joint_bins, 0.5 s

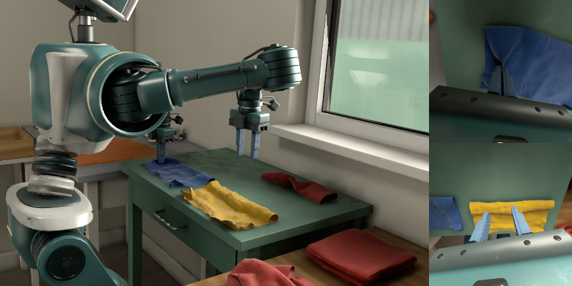R joints 106 35 -108 104 -79 79 56, 446 -129 960, 0 0 -100, 18 -98 0, 42. L joints 97 62 -118 118 82 -69 57, 381 275 844, -1 1 -100, 1 -100 -1, 2. Torso joints 377. Base. Camera -340 -1106 1291, 55 80 -24, 83 -56 4

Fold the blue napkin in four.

128 128 128 128 128 128 128 97 124 127 127 125 125 132 128 0 128 128 128 128
